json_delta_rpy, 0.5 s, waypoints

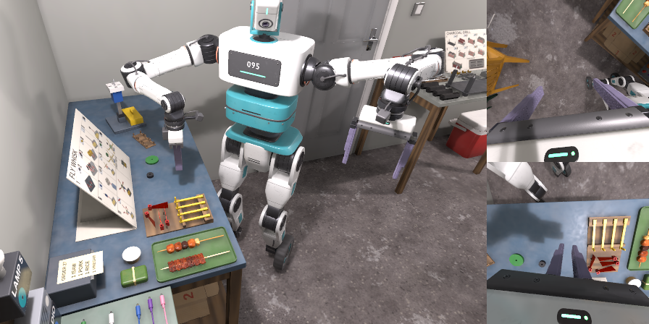R 408 -161 120, 0 0 -100, 81 59 0, 20. L 351 472 325, 0 0 -100, 0 -100 0, 128. Base. Camera 1170 453 871, -72 -33 -60, -45 89 5

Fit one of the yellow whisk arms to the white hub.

{"right": {"position": {"x": 37.6, "y": 79.9, "z": -39.1}, "rotation": {"roll": 0.2, "pitch": -0.4, "yaw": 9.8}}, "left": {"position": {"x": 0.5, "y": -0.9, "z": -0.3}, "rotation": {"roll": -0.1, "pitch": 0.0, "yaw": 0.0}}}
